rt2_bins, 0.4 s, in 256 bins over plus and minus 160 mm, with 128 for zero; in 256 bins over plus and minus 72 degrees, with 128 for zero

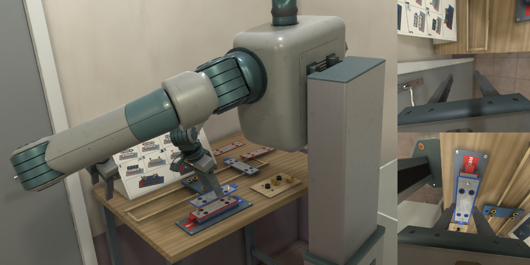R 361 -9 90, -7 -36 -93, 98 -19 0, 55. L 600 271 160, 44 -17 -88, -89 4 -45, 68. Base. Camera -593 990 864, 66 -66 -37, -73 -68 -9

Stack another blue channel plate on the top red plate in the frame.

0 128 128 126 128 128 128 171 128 128 128 128 128 128 120 128 128 128
